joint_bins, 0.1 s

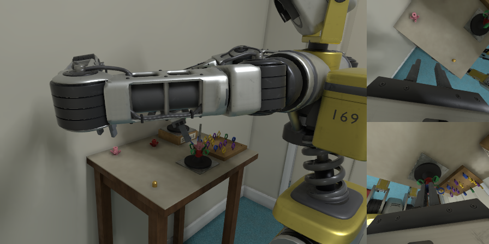R joints 94 -10 -116 58 115 -94 14, 420 17 103, -28 -32 -91, 75 -66 0, 7. L joints 81 66 -79 95 -83 76 -33, 485 297 173, 17 -31 -94, -88 -48 0, 36. Torso joints 420. Base. Camera -187 648 454, 67 -67 -31, -70 -72 5

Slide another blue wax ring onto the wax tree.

127 129 128 130 127 129 129 16 128 128 128 128 128 128 128 84 128 128 128 128
